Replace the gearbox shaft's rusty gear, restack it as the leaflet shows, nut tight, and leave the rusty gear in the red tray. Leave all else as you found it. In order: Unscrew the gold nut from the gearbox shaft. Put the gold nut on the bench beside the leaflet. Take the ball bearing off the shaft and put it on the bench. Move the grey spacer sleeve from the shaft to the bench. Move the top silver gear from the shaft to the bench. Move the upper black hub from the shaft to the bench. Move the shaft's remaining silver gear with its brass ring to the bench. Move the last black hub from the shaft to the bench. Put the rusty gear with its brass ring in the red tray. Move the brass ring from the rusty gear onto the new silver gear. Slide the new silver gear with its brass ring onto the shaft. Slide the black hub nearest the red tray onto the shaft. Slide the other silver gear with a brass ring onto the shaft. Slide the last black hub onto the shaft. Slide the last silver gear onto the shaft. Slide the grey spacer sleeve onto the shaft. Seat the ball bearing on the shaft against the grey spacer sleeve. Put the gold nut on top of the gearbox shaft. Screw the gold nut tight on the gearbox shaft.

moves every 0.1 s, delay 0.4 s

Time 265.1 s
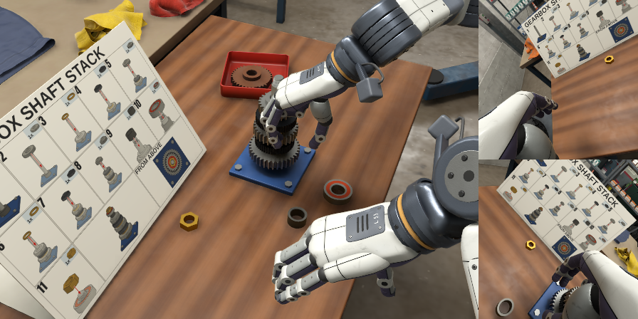C543 R523644401500600500401500515044t515517624i524576625m507577625r490541566l478539559e601607460 L526629332500600500599500483096t515512623i521394624m504394625r487393622l472396602e562615252

R501529497500497500500
R501516499
R500506500
hold
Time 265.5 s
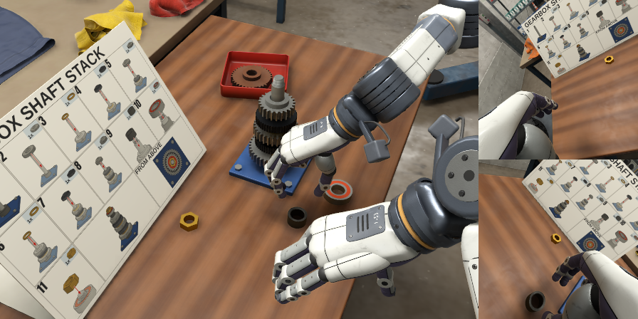C543 R525662394500600500400500507045t515517624i524577625m507577625r490540566l478539559e601616459 L526629332500600500599500483096t515512623i521394624m504394625r487393622l472396602e562615252

hold
hold
R499508500
R499517500
R499521500499499500500
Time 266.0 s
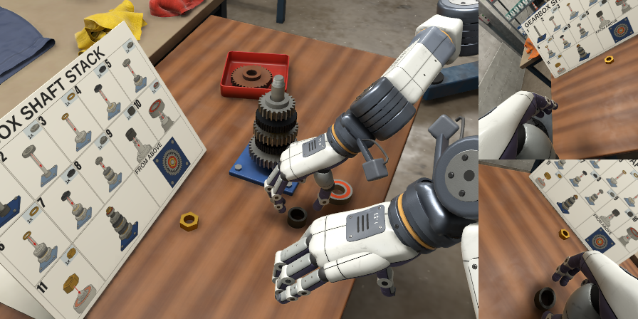C543 R525666394500600500400500506045t515517624i524577625m507577625r490540566l478539559e601617459 L526629332500600500599500483096t515512623i521394624m504394625r487393622l472396602e562615252

R500517500
R500510500
hold
hold
Rt500506500i500494500m500494500
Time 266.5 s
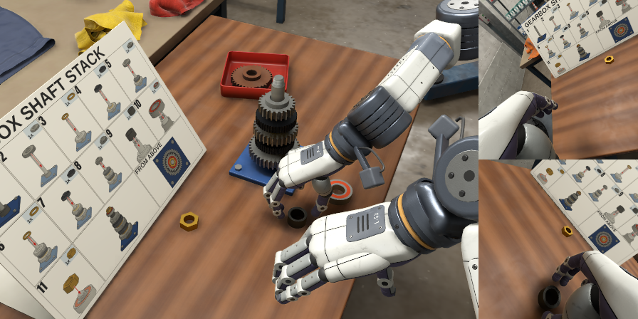C543 R524672394500600500400500506045t515517624i524577625m507577625r490540566l478539559e602620458 L526629332500600500599500483096t515512623i521394624m504394625r487393622l472396602e562615252

Rt500512500i500488500m500488500
Rt500512500i500488500m500488500
Rt500511500i500489500m500488500
Rt500502499i500498499m500500499
